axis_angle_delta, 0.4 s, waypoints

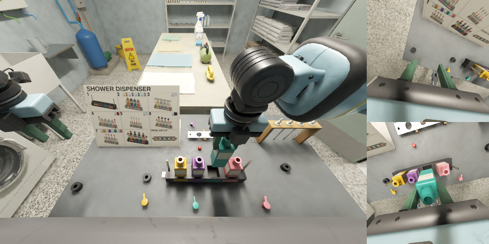R 367 -119 1029, 1 -1 -100, -1 -100 1, 43. L 381 358 1054, 1 -1 -100, 15 -99 1, 52. Base. Head 0 48. Camera 183 0 1333, 67 0 -74, 0 -100 0

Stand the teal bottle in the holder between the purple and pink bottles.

right position: -0.1 0.1 -7.7; rotation: 0.37 0.68 0.63 0.4; gripper: 3.9
left position: 0.0 0.0 0.1; rotation: 0.20 -0.96 0.22 0.1
